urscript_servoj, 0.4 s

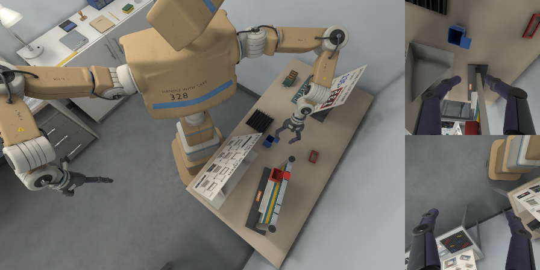R joints -16 133 7 106 -64 35 34, 317 -488 447, 0 0 -100, 0 100 0, 126, tips 0 -74 146, 0 74 147. L joints 97 74 -126 114 -45 -9 -5, 334 393 216, 22 -18 -96, 63 77 0, 44, tips 0 30 146, 0 -30 146. Torso joints 647. Base. Camera 573 -91 1149, -41 9 -91, 32 94 -5
servoj([-0.2726, 2.3173, 0.1223, 1.8538, -1.1148, 0.6154, 0.5853]) # right
rq_move(0) # right
set_thumb([0.000, -0.074, 0.146]) # right
set_index([0.000, 0.074, 0.147]) # right
servoj([1.6871, 1.2936, -2.1967, 1.9979, -0.7865, -0.1601, -0.0858]) # left
rq_move(167) # left
set_thumb([0.000, 0.030, 0.146]) # left
set_index([0.000, -0.030, 0.146]) # left
set_torso([0.647])
set_base([0.000, 0.000, 0.0000])

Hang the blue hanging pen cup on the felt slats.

servoj([-0.2750, 2.3184, 0.1231, 1.8525, -1.1142, 0.6153, 0.5857]) # right
servoj([1.5578, 1.4383, -2.2567, 1.8989, -0.5305, 0.0288, -0.5845]) # left
rq_move(166) # left
set_index([0.000, -0.030, 0.147]) # left
set_base([0.000, 0.000, 0.0005])
